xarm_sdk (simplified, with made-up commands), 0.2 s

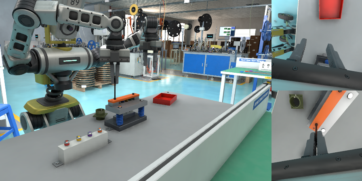R 459 -23 990, 0 0 -100, 69 72 0, 5. L 374 310 1022, 0 0 -100, 100 0 0, 50. Base. Camera 1033 -564 1143, -63 74 -24, 75 66 2
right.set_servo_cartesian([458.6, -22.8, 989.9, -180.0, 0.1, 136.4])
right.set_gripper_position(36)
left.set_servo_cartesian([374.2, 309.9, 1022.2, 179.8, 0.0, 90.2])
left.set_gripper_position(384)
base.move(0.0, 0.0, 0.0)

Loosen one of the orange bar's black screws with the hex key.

right.set_servo_cartesian([459.7, -21.0, 987.9, -179.9, -0.1, 167.2])
right.set_gripper_position(0)
left.set_servo_cartesian([374.6, 310.2, 1022.0, 179.8, 0.0, 90.2])
base.move(0.1, 0.0, 0.0)
